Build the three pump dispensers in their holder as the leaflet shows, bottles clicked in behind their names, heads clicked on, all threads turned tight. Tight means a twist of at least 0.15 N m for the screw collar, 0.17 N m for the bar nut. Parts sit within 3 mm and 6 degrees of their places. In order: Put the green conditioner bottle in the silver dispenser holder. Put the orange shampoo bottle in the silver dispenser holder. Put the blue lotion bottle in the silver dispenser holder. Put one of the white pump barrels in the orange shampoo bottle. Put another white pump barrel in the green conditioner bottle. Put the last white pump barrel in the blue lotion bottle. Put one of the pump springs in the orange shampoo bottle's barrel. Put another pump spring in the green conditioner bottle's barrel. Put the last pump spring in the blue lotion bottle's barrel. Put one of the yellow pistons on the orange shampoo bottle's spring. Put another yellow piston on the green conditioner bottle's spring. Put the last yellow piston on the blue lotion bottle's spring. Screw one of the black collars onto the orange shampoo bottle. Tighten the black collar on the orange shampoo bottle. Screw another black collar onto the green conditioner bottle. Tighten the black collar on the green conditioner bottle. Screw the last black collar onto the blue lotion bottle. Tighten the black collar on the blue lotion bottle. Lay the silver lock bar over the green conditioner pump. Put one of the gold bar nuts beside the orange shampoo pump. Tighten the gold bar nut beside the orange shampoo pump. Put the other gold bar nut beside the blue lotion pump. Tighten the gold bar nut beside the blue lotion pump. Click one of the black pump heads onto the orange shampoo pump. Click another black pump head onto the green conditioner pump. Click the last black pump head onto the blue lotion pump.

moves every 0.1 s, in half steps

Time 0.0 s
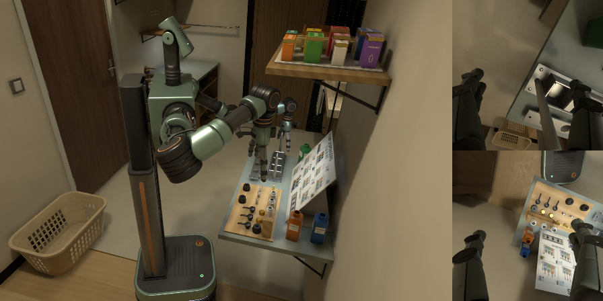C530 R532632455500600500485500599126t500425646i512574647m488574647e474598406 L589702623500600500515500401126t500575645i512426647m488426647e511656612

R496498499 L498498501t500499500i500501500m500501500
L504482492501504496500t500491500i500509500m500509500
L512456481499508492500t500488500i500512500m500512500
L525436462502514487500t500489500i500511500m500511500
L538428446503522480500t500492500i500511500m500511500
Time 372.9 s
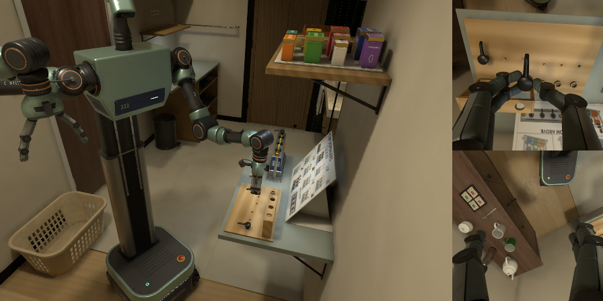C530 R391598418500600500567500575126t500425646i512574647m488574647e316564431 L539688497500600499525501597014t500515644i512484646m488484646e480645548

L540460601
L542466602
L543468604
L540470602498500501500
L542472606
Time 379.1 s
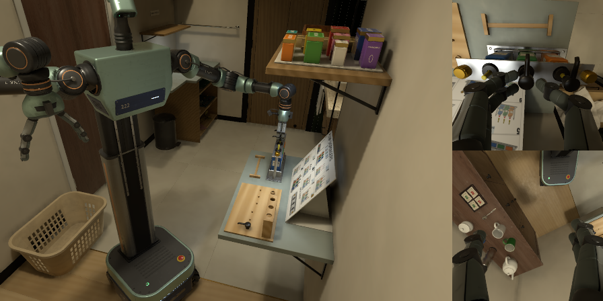C530 R391598418500600500567500575126t500425646i512574647m488574647e316564431 L575671587500600500526500597026t500521644i512478646m488479646e505614624

L486440471t500503501
L478454450
L468480427
L462500410
L459514402
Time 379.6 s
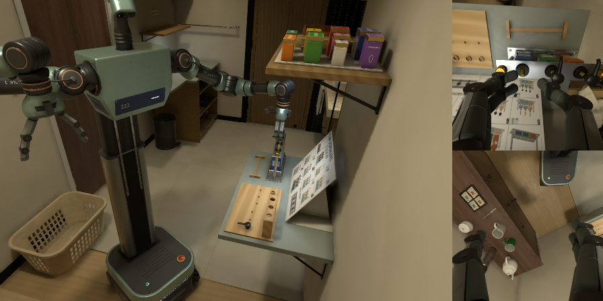C530 R391598418500600500567500575126t500425646i512574647m488574647e316564431 L568663569500600500526500597029t500524645i512478646m488478646e506618618

L460522399
L459526402
L459524402
L459524402498500494500
L459524400497500491500
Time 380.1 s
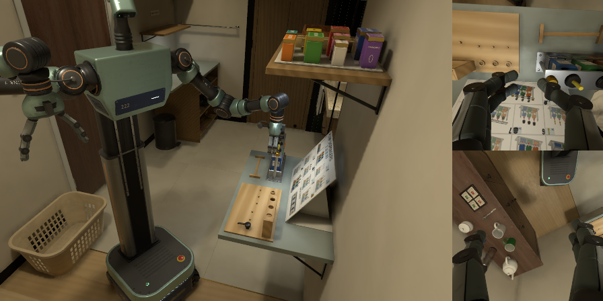C530 R391598418500600500567500575126t500425646i512574647m488574647e316564431 L558670543502600499526500597029t500524645i512478646m488478646e501637595

L458524405495500491500
L460524404
L460526404
L462526403
L462524403501498504500
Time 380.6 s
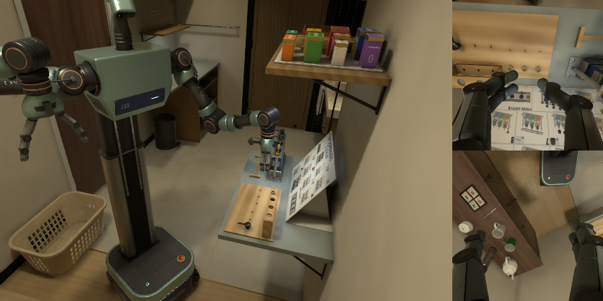C530 R391598418500600500567500575126t500425646i512574647m488574647e316564431 L548677517505600498525501597029t500524645i512478646m488478646e490646570

L461524401505498509500
L462524405505500509500
L459526402
L460526404
L462526405
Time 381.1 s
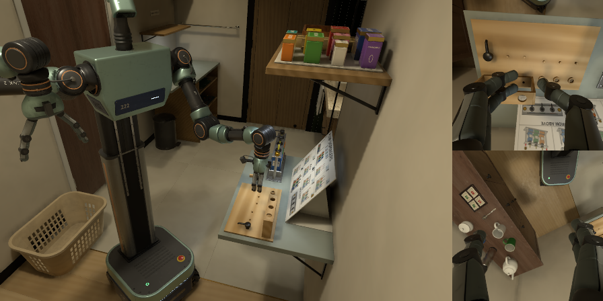C530 R391598418500600500567500574126t500425646i512574647m488574647e316564431 L538684491500600501525499597029t500524645i512478646m488478646e482643545

L464532409
L464540411
L469552424
L474564439497498499500
L483566464
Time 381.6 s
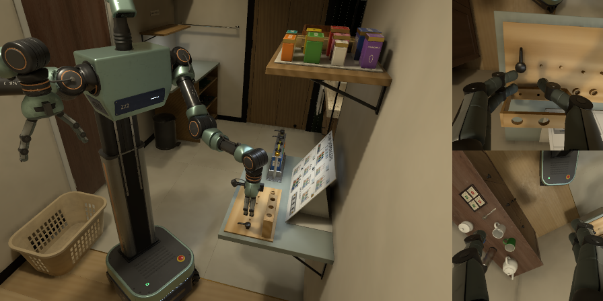C530 R391598417500600500567500575126t500425646i512574647m488574647e316564431 L531696471500600501525499597029t500524645i512478646m488478646e478636531

L490562482
L499538496
hold
L501498502
hold
L499500503
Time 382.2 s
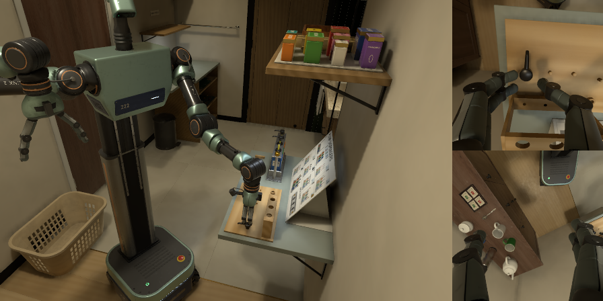C530 R391598418500600500567500575126t500425646i512574647m488574647e316564431 L529705468500600500524500597029t500524645i512478646m488478646e479633529

L499514503500502500500
L497532503500504500500
L498536505
L498530505
L499516503
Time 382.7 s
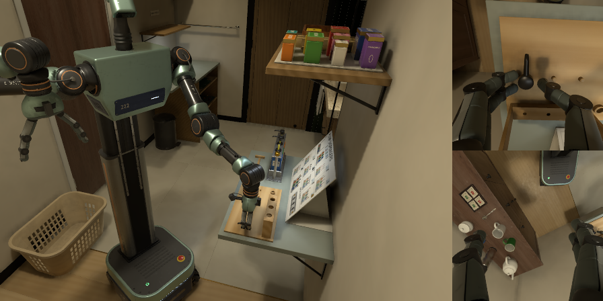C530 R391598418500600500567500575126t500425646i512574647m488574647e316564431 L529712468500600500526500597029t500524645i512478646m488478646e481632529

hold
hold
hold
L499498504
hold
L502498506
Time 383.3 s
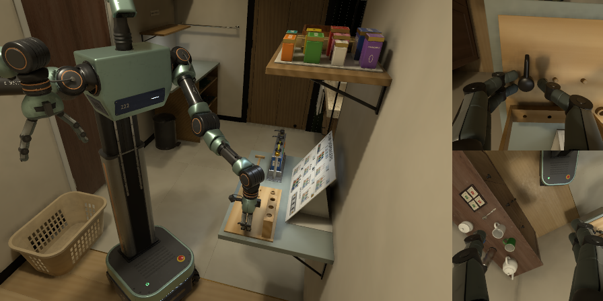C530 R391598418500600500567500575126t500425646i512574647m488574647e316564431 L529713468500600500526500597029t500524645i512478646m488478646e482631528

hold
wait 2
Lt500496500i500504500m500504500
hold
Lt500496500
Lt500496500i500504500m500504500
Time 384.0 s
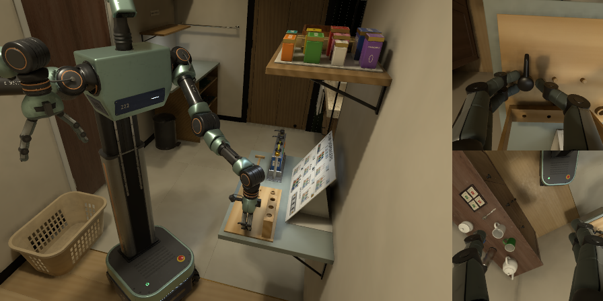C530 R391598418500600500567500575126t500425646i512574647m488574647e316564431 L529713468500600500526500597022t500520645i512481646m488481646e482631529

Lt500496500i500504500
Lt500496500i500504500m500504500
Lt500496499i500503499m500503499
Lt500483492i500513495m500513495
Lt500471484i500523490m500523490
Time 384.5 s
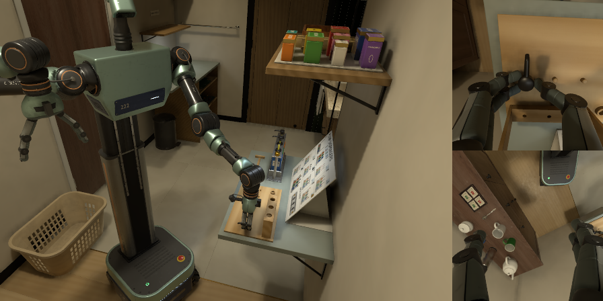C530 R391598418500600500567500575126t500425646i512574647m488574647e316564431 L529713468500600500526500597017t500517645i512483646m488483646e482631528

L499498504t500468480i500527487m500526487
L500482506t500469481i500527487m500527487
L501450508i500528487
L505424520t500470482
L510414535
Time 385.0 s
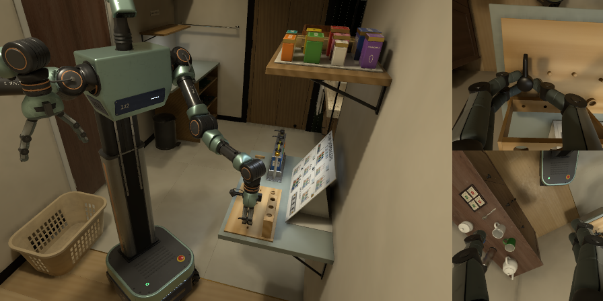C530 R391598418500600500567500574126t500425646i512574647m488574647e316564431 L530706469500600500526500597014t500514644i512483646m488484646e479635531

L522418556
L530430572
L538440589
L540454596499500503500
L543462604
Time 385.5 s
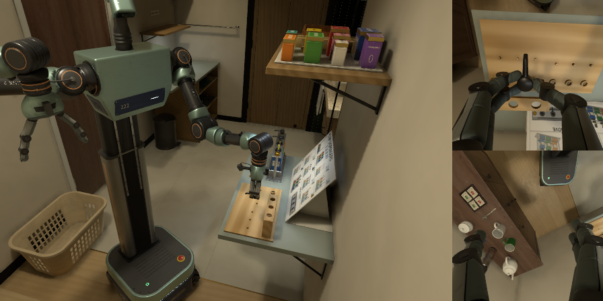C530 R391598418500600500567500575126t500425646i512574647m488574647e316564431 L536688486500600500526500597014t500514644i512483646m488484646e481643543

L542468606
L544472607500500500500
L543474606498498501500
L543474606
L544472607
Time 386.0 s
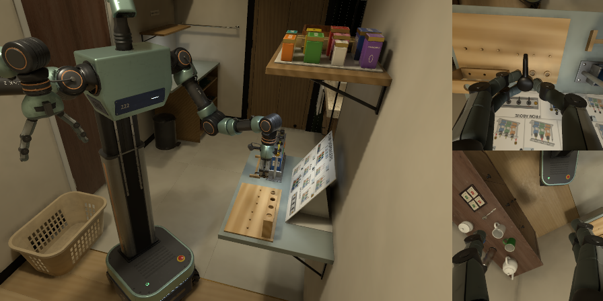C530 R391598418500600500567500574126t500425646i512574647m488574647e316564431 L548680513500600498525502597014t500514644i512483646m488484646e491645566

L544472607
L544474607
L543474606498500501500
L543474604t500471483i500528486
L544472607
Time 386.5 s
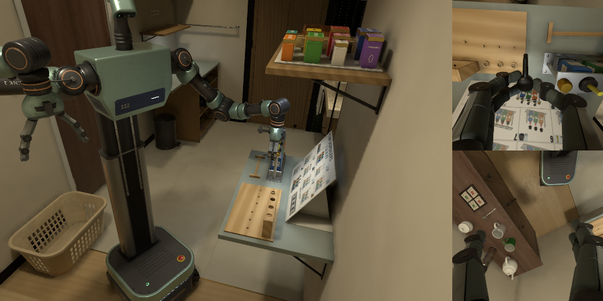C530 R391598418500600500567500575126t500425646i512574647m488574647e316564431 L560673543499600498525503597014t500514644i512483646m488484646e501637593

L541472604
L539474599498498501500
L534478584
L524484562
L511490530
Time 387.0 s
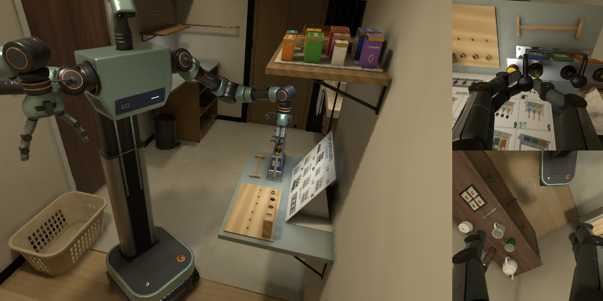C530 R391598418500600500567500574126t500425646i512574647m488574647e316564431 L570667566499600496524504597014t500515644i512483646m488484646e506624612

L501496508
hold
hold
hold
hold
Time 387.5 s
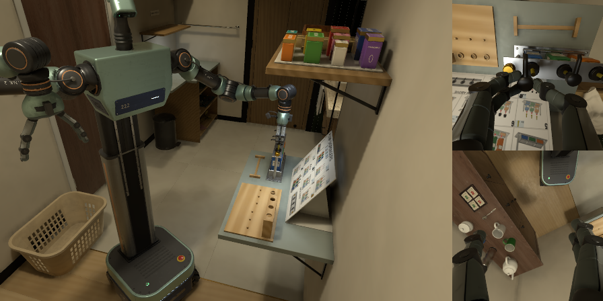C530 R391598418500600500567500574126t500425646i512574647m488574647e316564431 L570667567499600497524504597014t500515644i512483646m488484646e506623613

L496500501
L496500499
hold
hold
hold
L500504513504504499500
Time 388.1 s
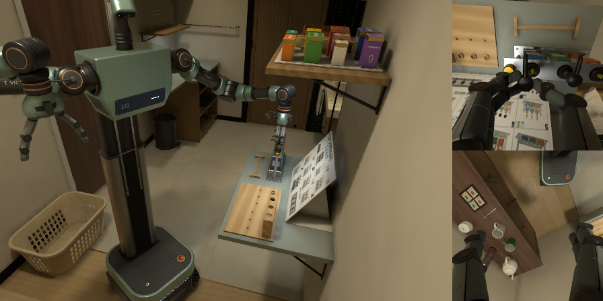C530 R391598418500600500567500575126t500425646i512574647m488574647e316564431 L570667567499600497524503597014t500515644i512483646m488484646e506623613

L504508522506508498500
L503510520506506498500
L500506511
L499504503
L498504501
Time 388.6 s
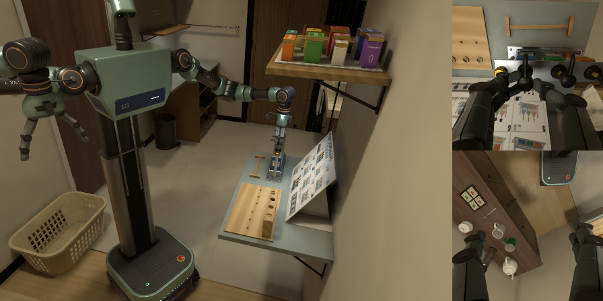C530 R391598418500600500567500575126t500425646i512574647m488574647e316564431 L571669570500600500528500596014t500515644i512483646m488484646e505623614

L498512501
L498518501
L498524501
L498532501t500471484i500529485
L499540503
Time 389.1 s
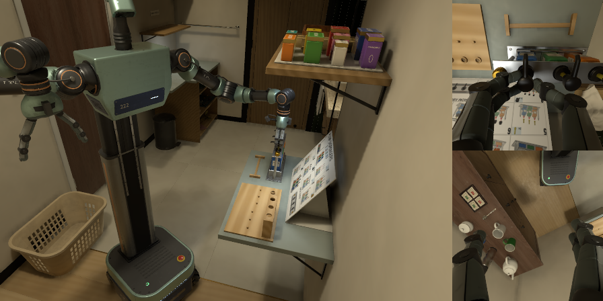C530 R390598418500600500567500574126t500425646i512574647m488574647e316564431 L570672570501600500528500596014t500515644i512484646m488485645e505625613

L499546504t500469482i500526488m500525488
L501538504
L499534504
L499518504
L499502504
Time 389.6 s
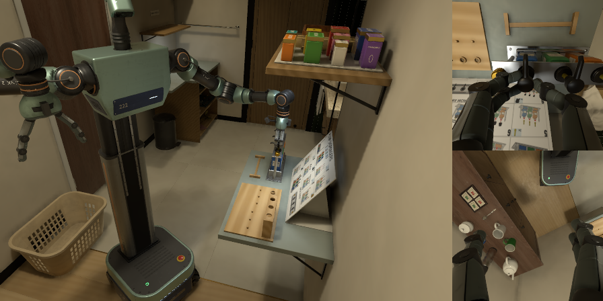C530 R389598418500600500567500574126t500425646i512574647m488574647e316564431 L570673570501600500528500596014t500515643i512484645m488485645e504626612

L499500504
hold
hold
hold
hold
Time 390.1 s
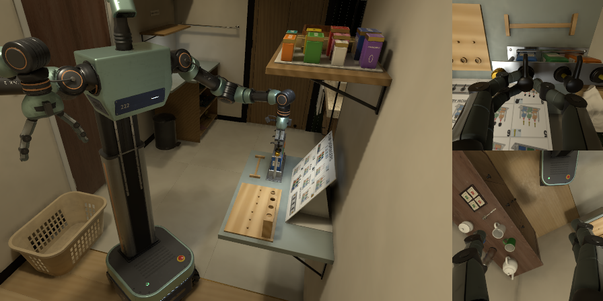C530 R390598418500600500567500574126t500425646i512574647m488574647e316564431 L571673570500600500528500596014t500515643i512483646m488484645e504625613

hold
Lt500478489i500520492m500519493
L499502503t500493497i500506498m500506498
Lt500501500i500499500m500499500
Lt500502500i500498500m500498500
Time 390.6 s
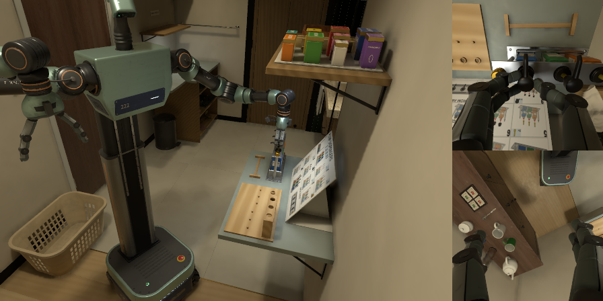C530 R391598418500600500567500574126t500425646i512574647m488574647e316564431 L571673570500600500528500596017t500516644i512482646m488483646e504625613

Lt500503500i500497500m500497500
Lt500504500i500496500m500496500
Lt500515501i500486500m500485500
Lt500518501i500483500m500482500
Lt500515501m500486501
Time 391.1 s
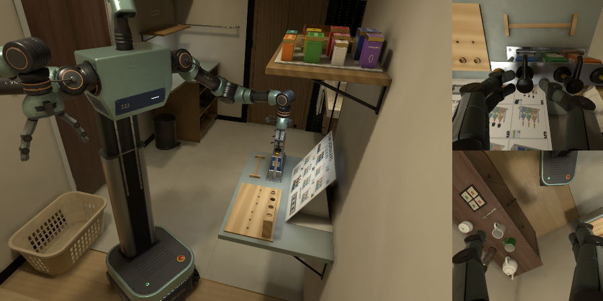C530 R391598418500600500567500575126t500425646i512574647m488574647e316564431 L571674570500600500528500596035t500526645i512474646m488474646e504625613

hold
Li500497500
Lt500502500
L498490501m500499500
L499462503
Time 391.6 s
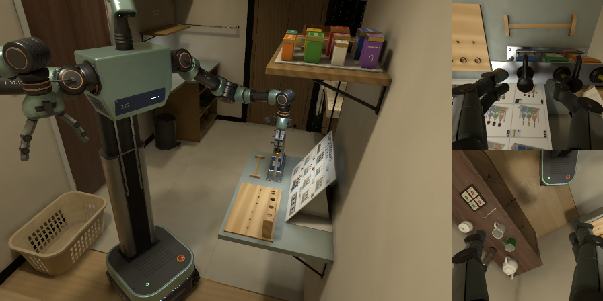C530 R391598418500600500567500575126t500425646i512574647m488574647e316564431 L571672570500600500528500596058t500538645i512463646m488464647e504625613

L499436504
L501436508497492499500
L502450512496478501500
L502468518493450505500
L505482520489424506500
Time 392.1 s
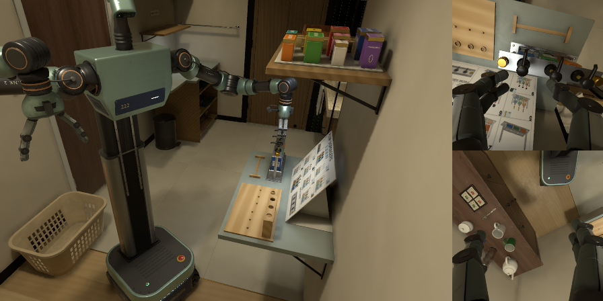C530 R391598418500600500567500575126t500425646i512574647m488574647e316564431 L571660572499600496503504600058t500538645i512463646m488463647e507617617

L505492521486410509500
L504500524487406511500
L504508522488408515500
L502514516489410517500
L501518510490410519500
